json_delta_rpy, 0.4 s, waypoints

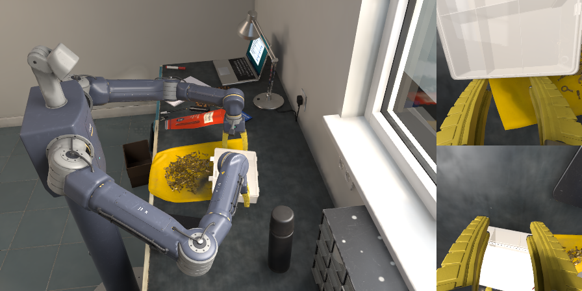R 552 -202 928, 6 20 -98, -95 30 0, 67. L 643 91 927, -6 -19 -98, -96 29 0, 67. Camera 286 -1154 2006, 17 76 -63, 96 -26 -6

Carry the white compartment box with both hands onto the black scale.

{"right": {"position": {"x": 2.1, "y": 7.8, "z": 1.3}, "rotation": {"roll": 0.4, "pitch": -0.8, "yaw": 0.1}, "grip": 0.60}, "left": {"position": {"x": -2.2, "y": -8.1, "z": 1.6}, "rotation": {"roll": -1.2, "pitch": -0.3, "yaw": -0.5}, "grip": 0.59}}
